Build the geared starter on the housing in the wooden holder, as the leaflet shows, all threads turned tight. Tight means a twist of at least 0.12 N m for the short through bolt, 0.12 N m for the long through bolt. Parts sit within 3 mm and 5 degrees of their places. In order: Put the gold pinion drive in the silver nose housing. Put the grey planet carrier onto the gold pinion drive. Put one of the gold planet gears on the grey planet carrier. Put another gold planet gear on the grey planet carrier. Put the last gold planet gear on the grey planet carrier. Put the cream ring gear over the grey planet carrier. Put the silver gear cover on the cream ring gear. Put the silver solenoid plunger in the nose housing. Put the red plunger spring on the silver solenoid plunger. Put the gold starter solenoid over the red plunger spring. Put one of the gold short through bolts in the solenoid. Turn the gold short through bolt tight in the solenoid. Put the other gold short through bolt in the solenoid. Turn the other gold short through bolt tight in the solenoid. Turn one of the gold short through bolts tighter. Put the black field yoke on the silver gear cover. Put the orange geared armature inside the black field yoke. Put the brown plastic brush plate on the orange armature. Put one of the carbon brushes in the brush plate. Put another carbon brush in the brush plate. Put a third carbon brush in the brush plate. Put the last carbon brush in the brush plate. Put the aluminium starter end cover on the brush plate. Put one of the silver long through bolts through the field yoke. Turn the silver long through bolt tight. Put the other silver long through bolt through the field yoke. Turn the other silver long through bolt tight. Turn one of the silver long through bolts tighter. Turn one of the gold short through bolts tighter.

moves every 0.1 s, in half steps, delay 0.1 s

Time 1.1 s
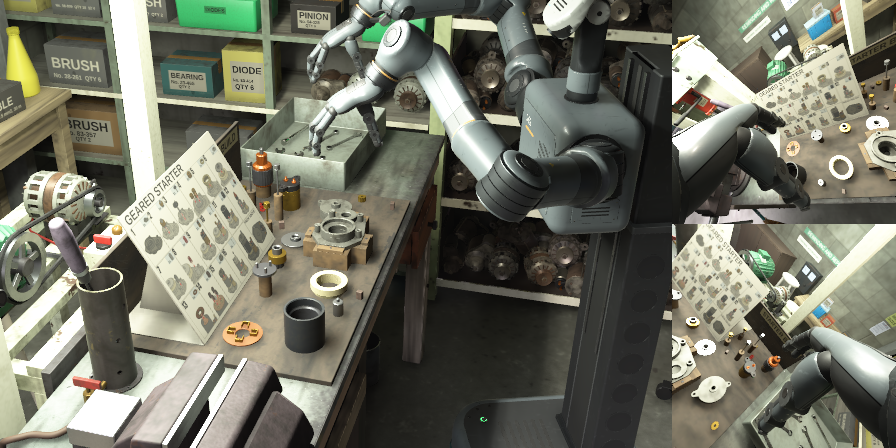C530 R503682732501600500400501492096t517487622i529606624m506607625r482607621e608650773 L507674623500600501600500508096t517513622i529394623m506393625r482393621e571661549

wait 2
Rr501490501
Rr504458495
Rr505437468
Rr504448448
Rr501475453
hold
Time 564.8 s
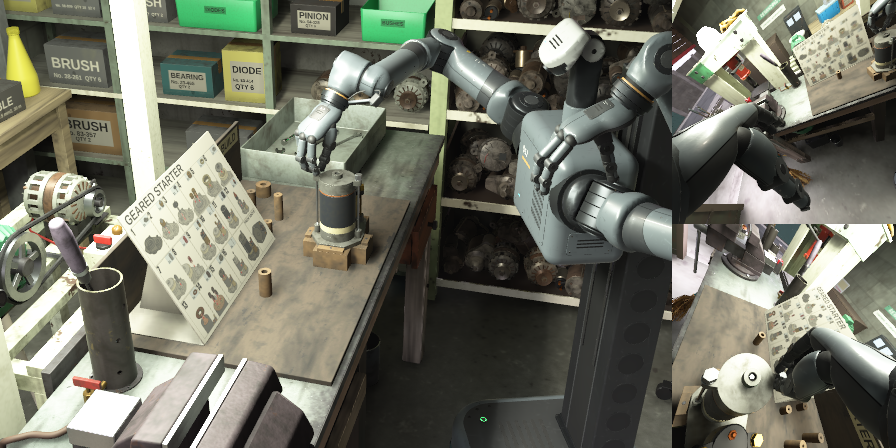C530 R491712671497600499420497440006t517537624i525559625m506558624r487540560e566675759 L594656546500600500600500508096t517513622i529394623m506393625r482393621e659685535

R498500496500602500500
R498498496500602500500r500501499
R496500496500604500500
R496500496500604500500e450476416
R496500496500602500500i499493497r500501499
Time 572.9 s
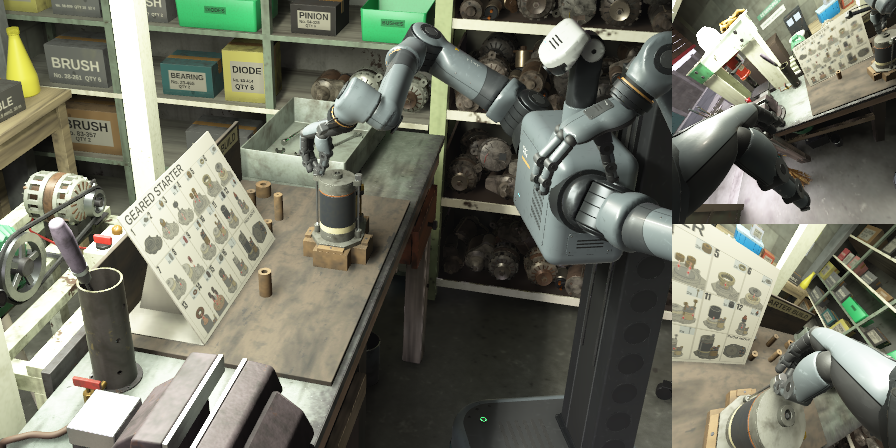C530 R490712671497600504435495576011t515533623i525560625m506559624r487542557e551663731 L594656546500600500600500508096t517513622i529394623m506393625r482393621e659686535

Rt500497500
Rt500499500
Rt501500500m500502500r500499502
Rt501499500i500501500r500499505
Rr500499505
R500500500500496500500t501499500r500499506
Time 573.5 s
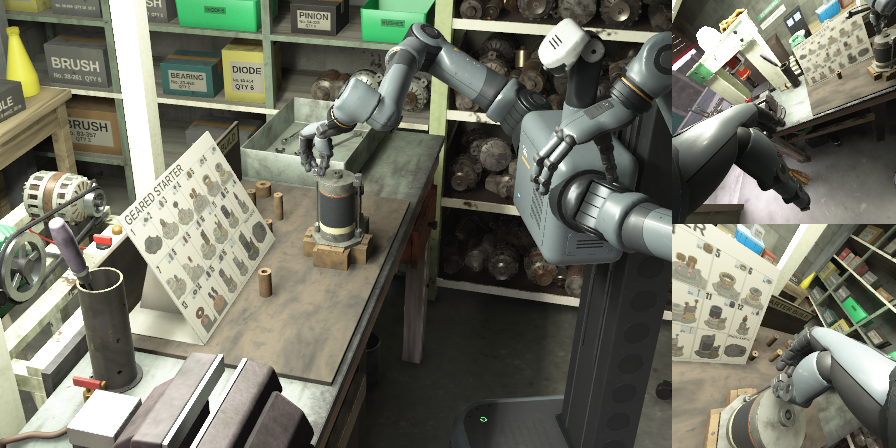C530 R490712670497600504435495575018t516530623i525564625m506564624r487541560e551663731 L594656546500600500600500508096t517513622i529394623m506393625r482393621e659686535

R500500500500486500500r500499505
R502498502500468500500e515498531
R502498504500436500500r500500502
R502500504500410500500
R504500504500398500500e546520588
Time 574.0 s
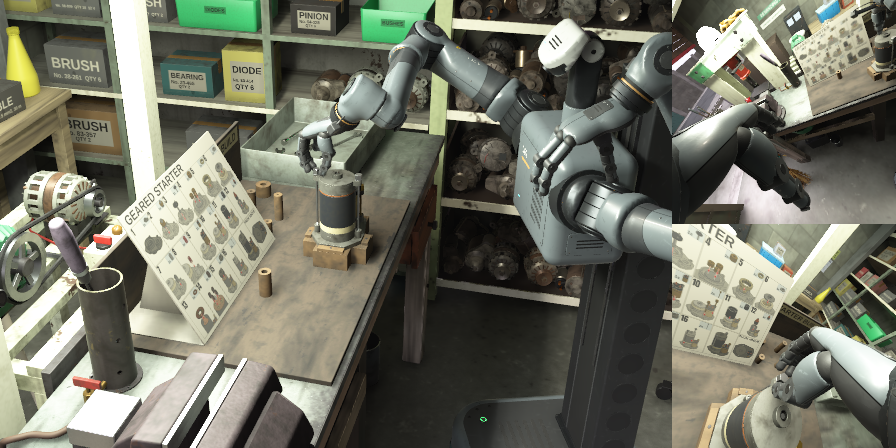C530 R490712670497600504417495556019t516530623i525564625m506564624r487540566e554663737 L594656546500600500600500508096t517513622i529394623m506393625r482393621e659686535

R502500504498398500500
R502498504498396500500t500499500
R502500504500398500500e541520554
R500498504500402500500
R498498504498406500500
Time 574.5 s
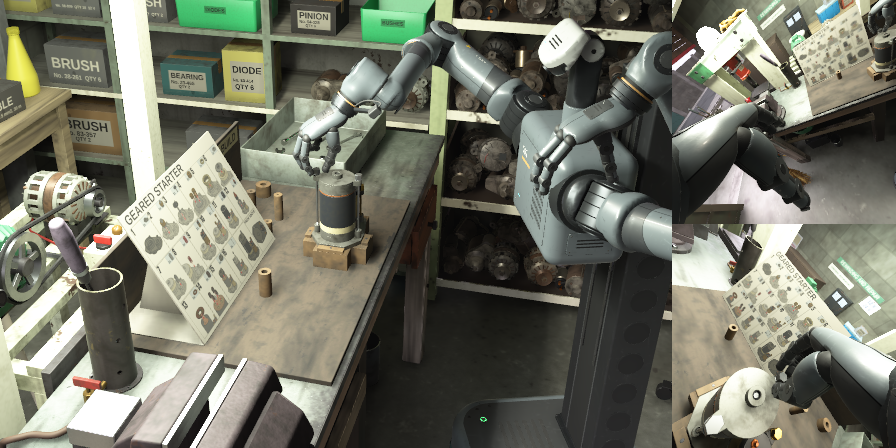C530 R491712671496600500406496466019t516529623i525564625m506564624r487540566e566669757 L594656546500600500600500508096t517513622i529394623m506393625r482393621e659685535

R498500504498406498500
R496500504500406498500e473536492
R496500502500404498500
R498500500500400498500
R498498500500396498500
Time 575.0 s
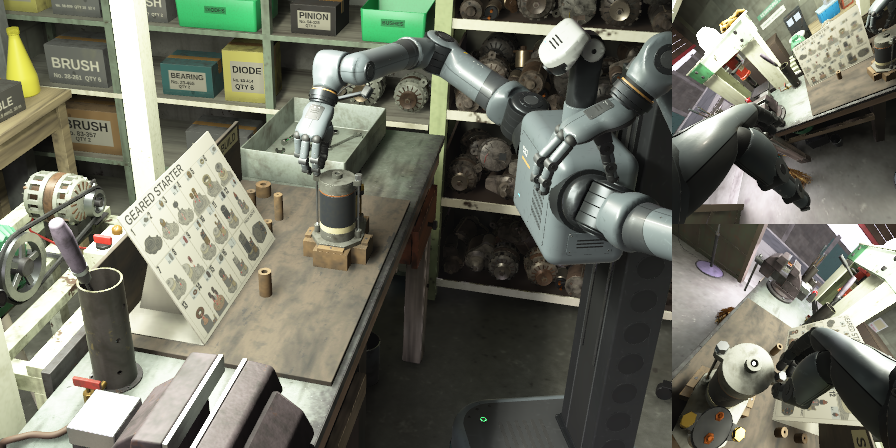C530 R491712672499600497466497406020t516529623i525564625m506564624r487540566e562677757 L594656546500600500600500508096t517513622i529394623m506393625r482393621e659686535

R498500500500396498500
R498502500500416498500e449512426
R500502498500442498500
R500498500500468500500
hold
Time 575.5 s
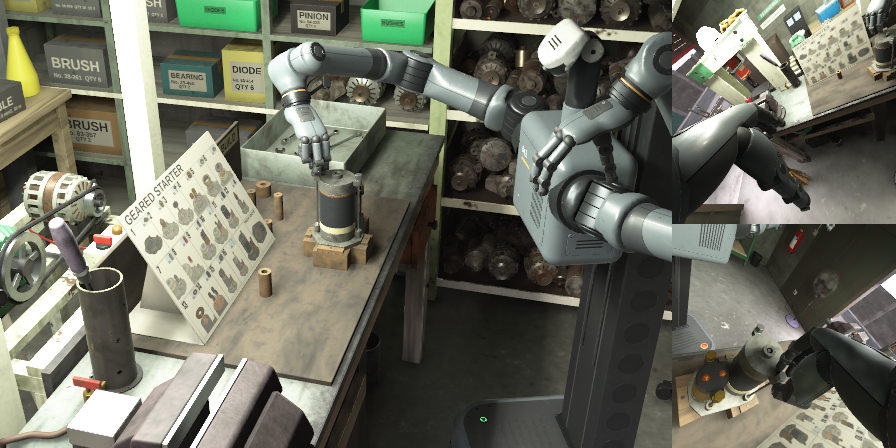C530 R490712672502600496543496410020t516529623i525564625m506564624r487540566e548682740 L594656546500600500600500508096t517513622i529394623m506393625r482393621e659686535

R500500502502498500500
hold
hold
hold
R502500500t500501500i500498500m500499500
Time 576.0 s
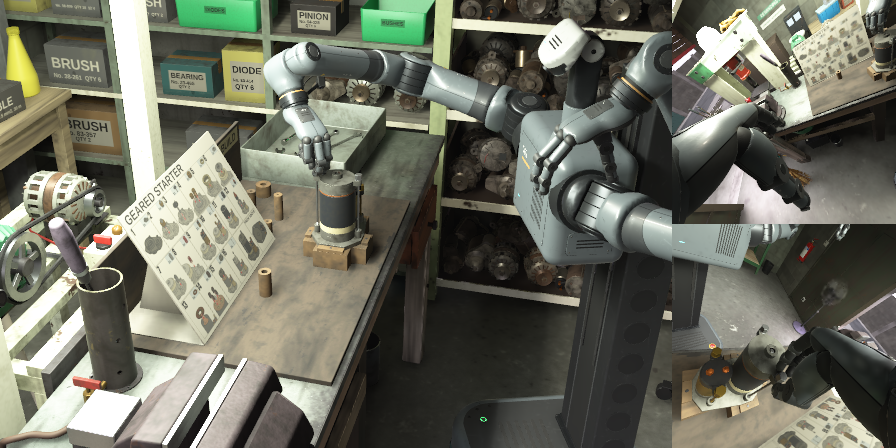C530 R490712672502600497548496413020t516529623i525564625m506564624r487540566e547682738 L594656546500600500600500508096t517513622i529394623m506393625r482393621e659686535

Rt500504500i500495500m500495500
hold
R500500500500502500500t500504500i500495500m500495500
R500500500500512500500t500504500i500499500m500495500
R500500502500528500500m500495500
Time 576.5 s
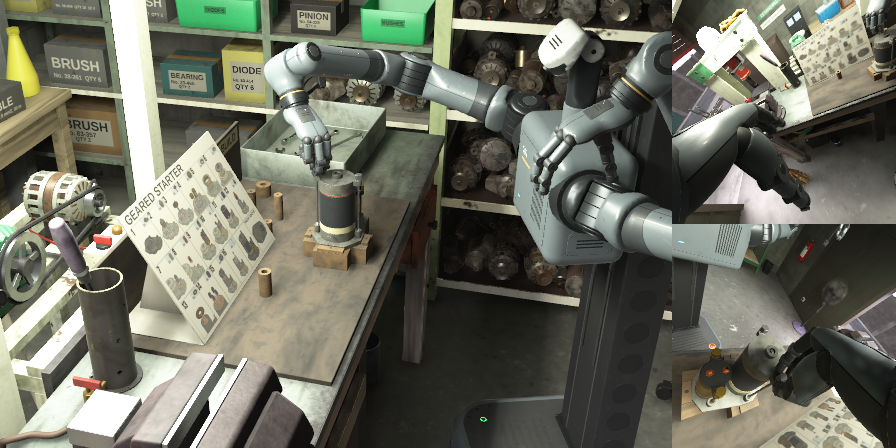C530 R491712672502600497548496412012t516532623i525560625m506560625r487540566e547682739 L594656546500600500600500508096t517513622i529394623m506393625r482393621e659686535

R500500502500558500500t500504501m500500499
R502500502500586500500t501503499i500495499m500498499
R504500500498600500500t501508497i499493498m500496497r500500497e570470578
R504498500498602502500t502511495i499491497m500492497
R504498500498600502500r500500497
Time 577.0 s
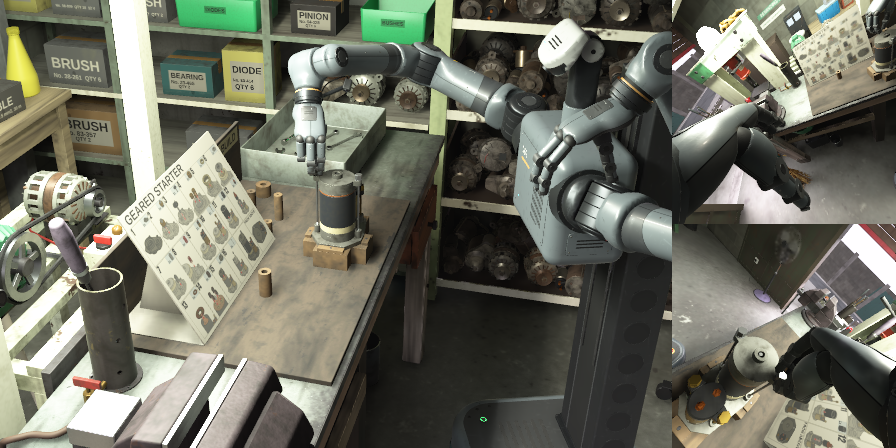C530 R491712672500600497491497400008t516535623i525559625m506559625r487540566e557679753 L594656546500600500600500508096t517513622i529394623m506393625r482393621e659686535

R502498498498596502500m500492497r500500497
R502498498498594500500r500500497
R502498498498594500500r500500497
R502498496500596502500r500500497
R500498496500600502500e475476464
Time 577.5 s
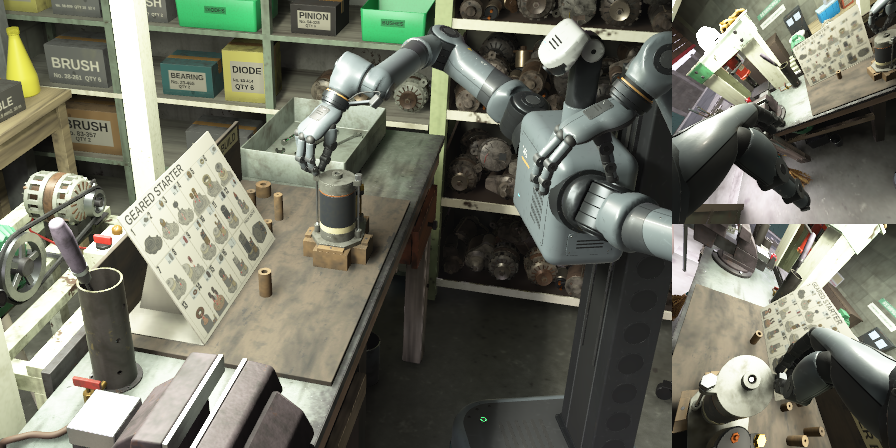C530 R491712671498600498417497444006t517536622i524558624m506557624r487540561e567672759 L594656546500600500600500508096t517513622i529394623m506393625r482393621e659686535

R500498496500602502500r500501498
R498498496500604500500
R498498496500604500500e450476416
R498498496502604500500t502511497r500501499
R498498496502588500500
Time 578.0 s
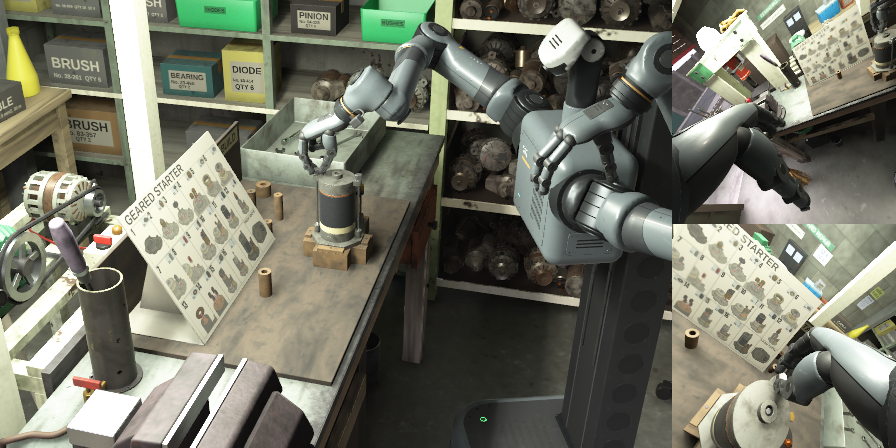C530 R491712671497600501406496535006t516535622i524557624m506557624r487541558e557667745 L594656546500600500600500508096t517513622i529394623m506393625r482393621e659686535

R498500496502562500500e476484438
R500500498502536500500
R500498498
R500498498500504500500
hold
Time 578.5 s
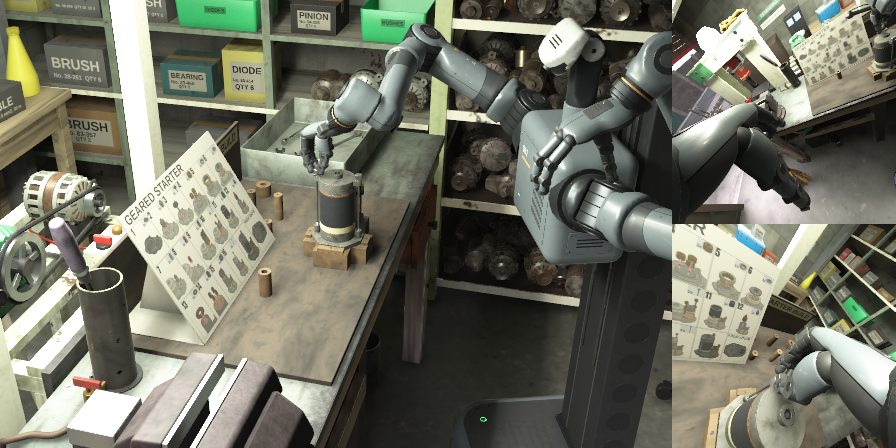C530 R490712671498600504434495575006t516535623i524557624m506557624r487542557e551664731 L594656546500600500600500508096t517513622i529394623m506393625r482393621e659685535

Ri500495499m500494497r500501499
Rt501505499i500498500m500497499
Rt500499500i500500499m500500499r500499500
Ri500501499m500501500r500499501
Rt500498500i500501500m500501500
Rt500498500i500502500m500502500
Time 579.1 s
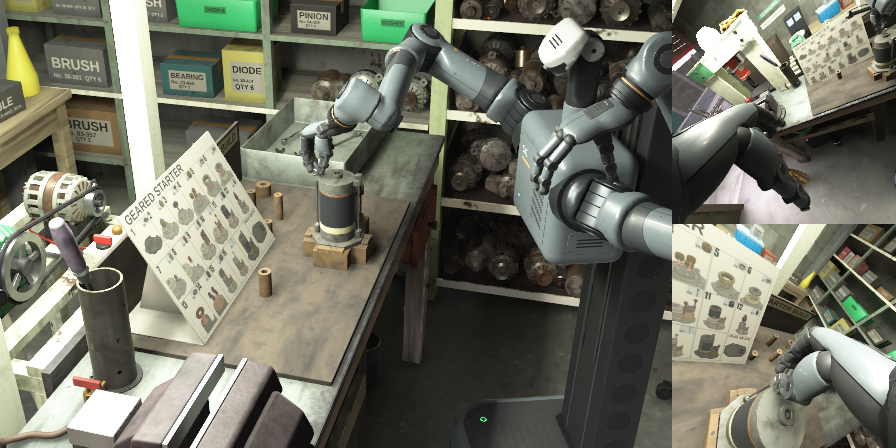C530 R490712671497600504435495576008t516534623i525559624m506558625r487542557e551664731 L594656546500600500600500508096t517513622i529394623m506393625r482393621e659685535

Rt500497500i500503500m500503500
Ri500504500m500504500
Ri500503500m500503499
Ri500501500
Rm500502500r500500502
Rt501499500i500501500r500499505
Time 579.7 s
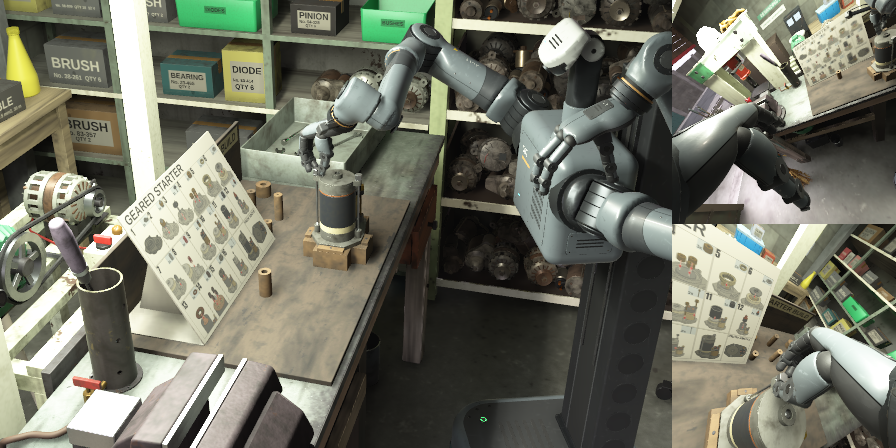C530 R490712670497600504435495575016t516531623i525563624m506563624r487542557e551663731 L594656546500600500600500508096t517513622i529394623m506393625r482393621e659685535

Rr500498506
R500500500500492500500t501498500r500499505e507494505
R500500502500480500500t500499501r500500504
R502500502500454500500r500500503
R502500502500424500500
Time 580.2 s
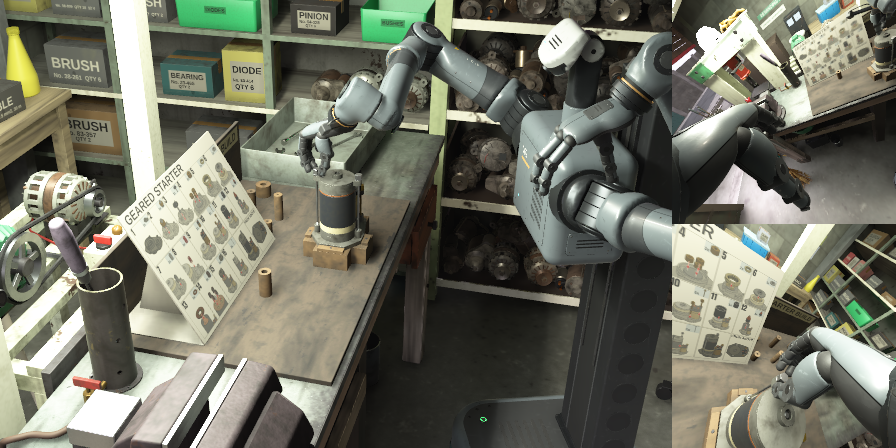C530 R490712670497600504430495571019t517529623i525564624m506565625r487540564e552663732 L594656546500600500600500508096t517513622i529394623m506393625r482393621e659686535

R502500504500406500500i500501500e542516584
R503498506500398500500
R504498504500396500500
R502498504500396500500
R500500504498400500500e539518547
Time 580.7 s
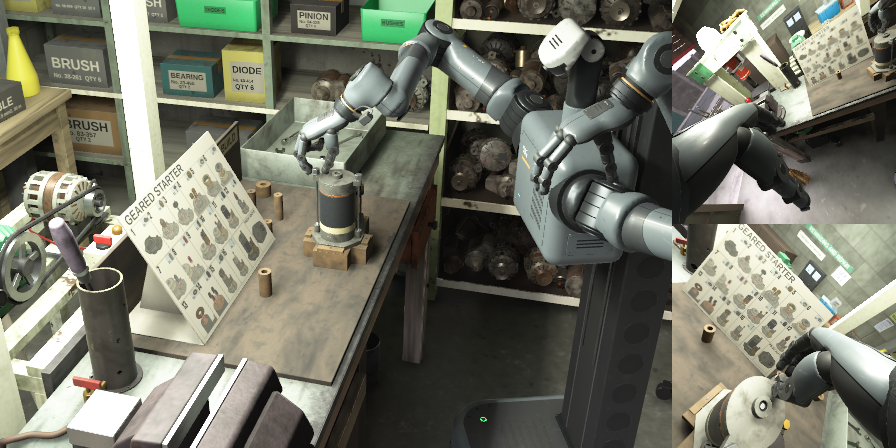C530 R491712671496600501400496496020t516529624i525565624m506565625r487540566e562668752 L594656546500600500600500508096t517513622i529394623m506393625r482393621e659686535

R498500504498404500500
R498498504498406500500
R498498502498406498500e482530500
R498500502500406498500
R498502502500402498500
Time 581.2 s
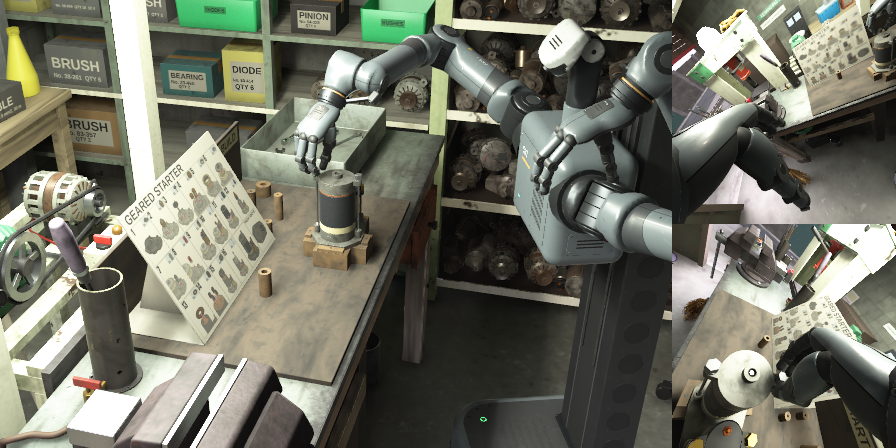C530 R491712672497600497441496419020t516529624i525565624m506565625r487540566e566674759 L594656546500600500600500508096t517513622i529394623m506393625r482393621e659686535

R496500502500398498500
R496500500500396500500
R498500498500404500500
R500502498500426498500
R500500500502450498500e473500448
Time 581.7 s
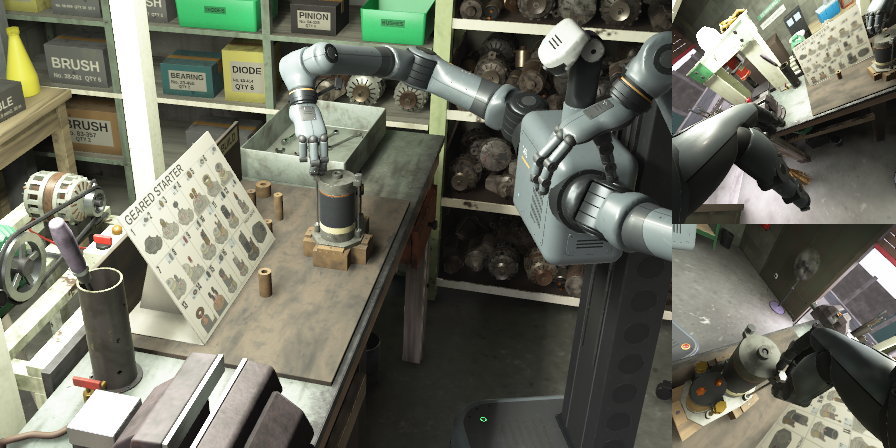C530 R490712672500600496527496404020t516529624i525565624m506565625r487540566e551682745 L594656546500600500600500508096t517513622i529394623m506393625r482393621e659686535

R502500502502476500500
R502498502502494500500
hold
hold
hold
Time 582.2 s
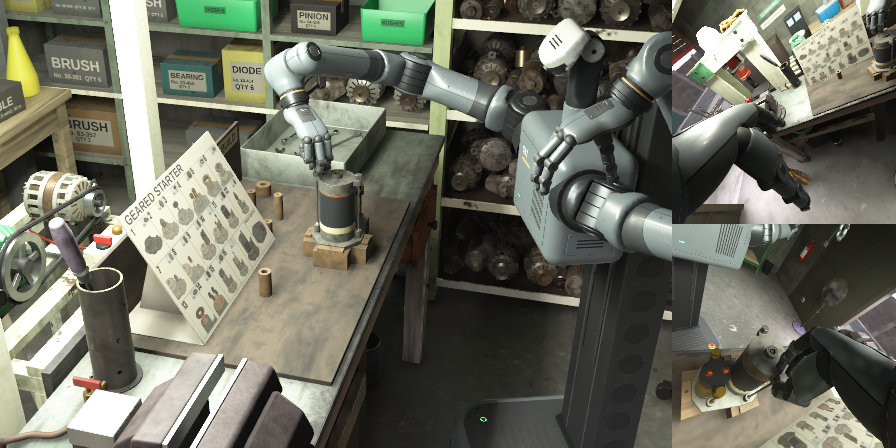C530 R491712672502600497548496413020t516529624i525565624m506565625r487540566e547682739 L594656546500600500600500508096t517513622i529394623m506393625r482393621e659686535

hold
R500500500t500505500i500498501m500496500
Rt500506500i500497501m500495500
Rt500506500i500496500m500495500
R500500500500502500500t500506500i499493500m500495500
R500500500500512500500t500506500i499493500m500499500
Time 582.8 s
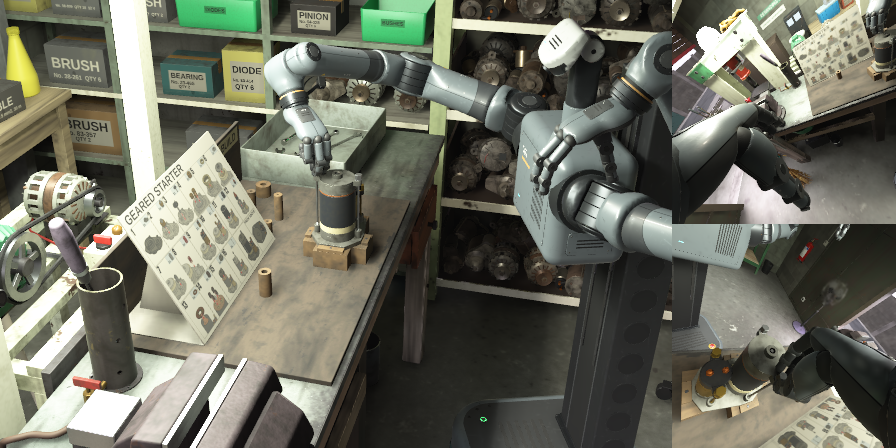C530 R490712672502600497548496412010t516535624i525562625m506560625r487540566e547682739 L594656546500600500600500508096t517513622i529394623m506393625r482393621e659686535

R500500500500528500500t501502499i500499499m500499499
R502500500500558500500t501507497i500497498m500497498r500500499
R502500500500586500500t502511496i500496498m500495498r500500497
R504500500498600500500e565474576
R504498500498602502500t502511497i499494498r500500497
